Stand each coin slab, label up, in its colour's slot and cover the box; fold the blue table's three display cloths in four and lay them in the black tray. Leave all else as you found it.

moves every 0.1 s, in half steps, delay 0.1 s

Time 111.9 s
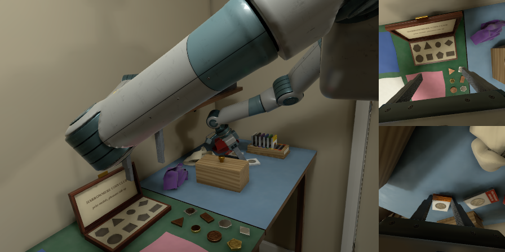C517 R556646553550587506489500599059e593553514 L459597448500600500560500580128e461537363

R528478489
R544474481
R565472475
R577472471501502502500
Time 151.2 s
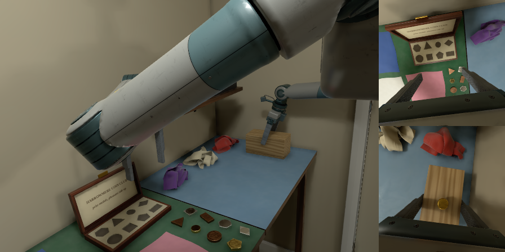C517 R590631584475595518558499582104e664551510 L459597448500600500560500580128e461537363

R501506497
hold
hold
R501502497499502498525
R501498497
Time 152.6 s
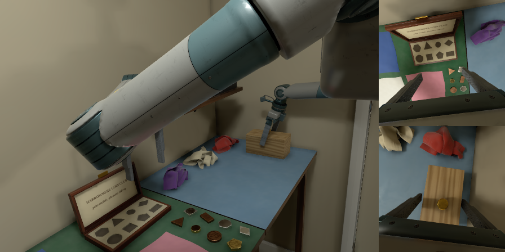C517 R590631584476595518558499581128e664551510 L459597448500600500560500580128e461537363

R504460494
R506434493
R504416488500498500490e524472512
R492412473
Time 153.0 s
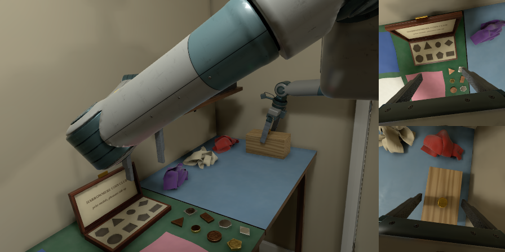C517 R591626584476595518558499581128e666549510 L459597448500600500560500580128e461537363

R475418456500500500473
R448442437
R426466424500500500485
R403490426502496506500
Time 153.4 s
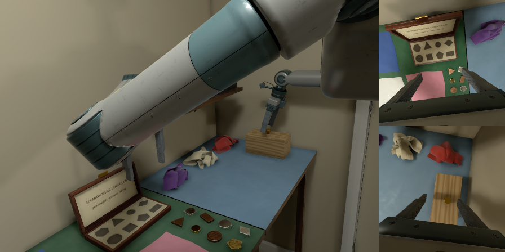C517 R587613578476595519558499581100e670545511 L459597448500600500560500580128e461537363

R389502440505492513490
R380516461510490520500
R374524478514488525490
R371530488515486528500
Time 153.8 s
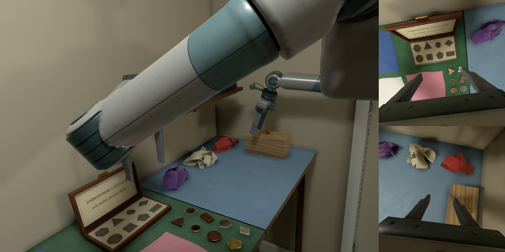C517 R569613568470593520556500583075e662552509 L459597448500600500560500580128e461537363

R373530493518486530495
R392526497516488526500
R418520497512490521500
R451510500
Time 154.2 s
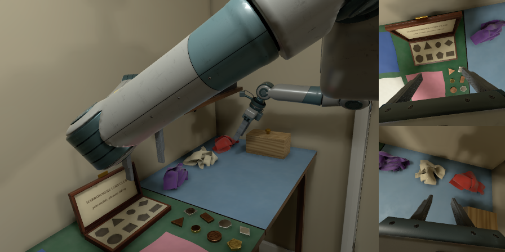C517 R548618567455585526549500587060e652561505 L459597448500600500560500580128e461537363

R478504498
hold
hold
hold
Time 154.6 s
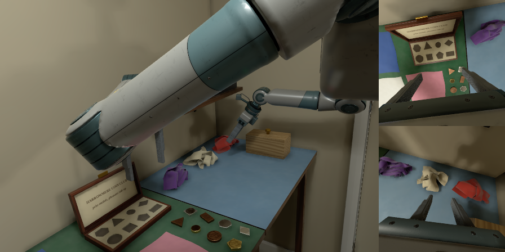C517 R541620567449582527547500588060e648563504 L459597448500600500560500580128e461537363

R499498496 L500498496
R494498496 L497498493 B500500498
R489498494502498499500 L496498489500498500500 B500500496
R482496492502496499500 L494498483 B500500494
R477496490501496502500 L492498479500496500500 B500500492
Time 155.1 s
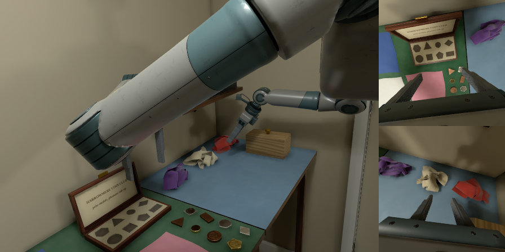C517 R542620567450582527547499588060e648564503 L459597448500600500560500580128e460537363

R470496488501494502500 L490498474500494500500 B500500490
R465498486500494500500 L489498470500494500500 B499500488
R457498484500494500500 L486498465500494500500 B499500487
R452496482500492500500 L484498459500492500500 B499500485
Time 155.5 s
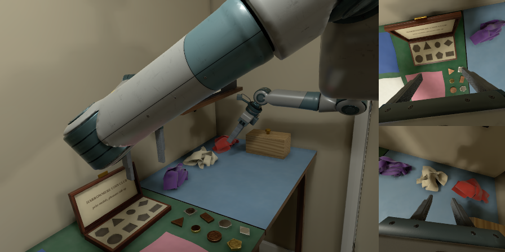C517 R542620567449582527547500588060e648564502 L459597449500600499560500580128e459537364

R446498478500492500500 L481498456500492500500 B500500483
R440496478500490500500 L479498452500490500500 B500500482
R438498477500490500500 L477500451500490500500 B499500481
R432496475500490500500 L475500447500490500500 B499500480
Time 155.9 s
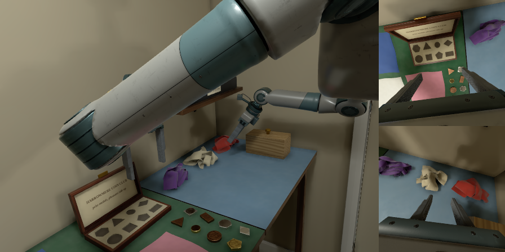C517 R543620567449582527547500588060e648565501 L459597449500600500560500580128e457537364

R432496473500490500500 L477498445500490500500 B499500479
R428496474500488500500e434510502 L475498441500488500500 B500500478
R423498474500488500500e432508501 L475498441500488500500 B499500477
R421498473500488500500 L474498439500488500500 B499500476
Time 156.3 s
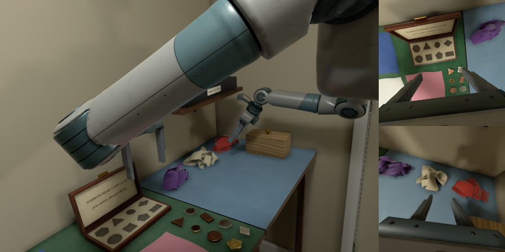C517 R543620567449582527547500588060e646567499 L459597449500600500560500580128e455536364

R420498471500488500500 L474498437500488500500 B499500476
R422496470501488502500 L474498437500488500500 B500500476
R422498470500488500500 L474500437500488500500 B499500477
R421496473501488502500 L473498440500488500500 B499500477
